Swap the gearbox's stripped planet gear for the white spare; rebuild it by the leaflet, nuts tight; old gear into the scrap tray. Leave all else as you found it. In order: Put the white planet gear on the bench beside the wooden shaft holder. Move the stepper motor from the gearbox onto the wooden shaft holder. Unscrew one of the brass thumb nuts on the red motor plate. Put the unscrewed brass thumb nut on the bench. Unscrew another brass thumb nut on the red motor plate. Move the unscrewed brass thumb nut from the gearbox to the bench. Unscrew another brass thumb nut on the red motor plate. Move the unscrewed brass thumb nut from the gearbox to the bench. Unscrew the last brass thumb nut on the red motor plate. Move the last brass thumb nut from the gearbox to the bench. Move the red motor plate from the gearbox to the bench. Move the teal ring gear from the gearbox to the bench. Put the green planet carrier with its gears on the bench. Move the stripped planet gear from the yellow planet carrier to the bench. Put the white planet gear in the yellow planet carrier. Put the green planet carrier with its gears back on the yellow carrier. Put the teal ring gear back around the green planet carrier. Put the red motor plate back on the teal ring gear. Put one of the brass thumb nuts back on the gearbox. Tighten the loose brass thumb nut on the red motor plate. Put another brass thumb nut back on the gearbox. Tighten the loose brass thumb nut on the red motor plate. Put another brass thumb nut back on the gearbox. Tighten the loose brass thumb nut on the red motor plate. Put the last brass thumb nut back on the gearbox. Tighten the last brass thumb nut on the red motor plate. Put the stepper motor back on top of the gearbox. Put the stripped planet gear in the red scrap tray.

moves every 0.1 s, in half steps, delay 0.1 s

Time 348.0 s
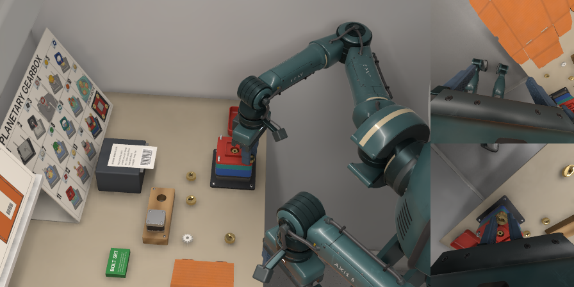C546 R530794521500600501459501409023e590736565 L540757406500600499445500584110e595712356

Re498510500
hold
hold
R496480500500506500500
R488462501500518500500
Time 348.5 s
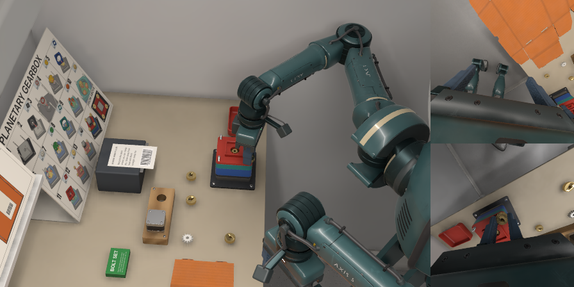C546 R530794521500600501469501405023e590737565 L540757406500600499445500584110e595712356

R464464502500554500500
R444476505500588500500
R432488507500604500500e443502491
R428496507500608502500e443506489
R428502507500608502500e445504487
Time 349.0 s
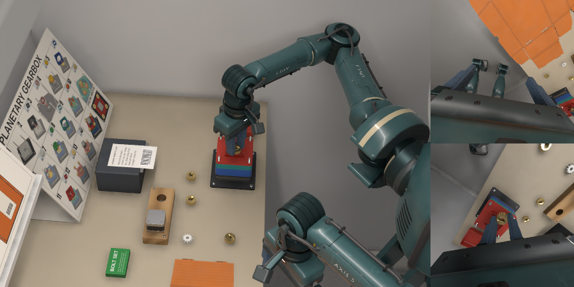C546 R519787522501600501423501437023e581737564 L540757406500600499445500584110e595712356

R430506507500608500500e445506485
R430524507502608500500
R430542505502610502500
R432554507502608502500
R434558507500610502500
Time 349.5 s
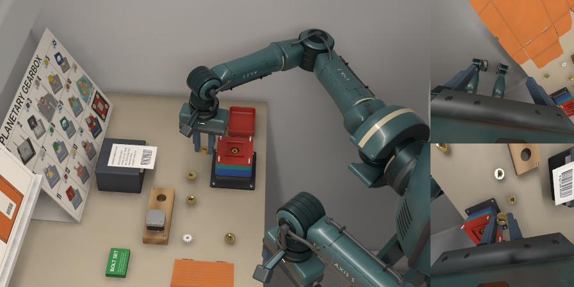C546 R500791524501600501405501532023e565738560 L540757406500600499445500584110e595712356

R434560507500608502500
R436562507502608502500
R444560505502602500500
R456558504502590502500
R476546503502562502500
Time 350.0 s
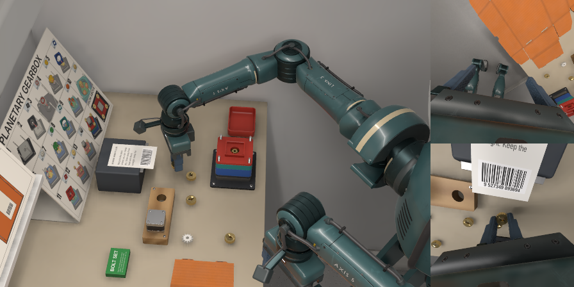C546 R483807526501600501475500597023e552742552 L540757406500600499445500584110e595712356

R492534502500532502500
R498518500
R500506500500502500500
R500504500
hold
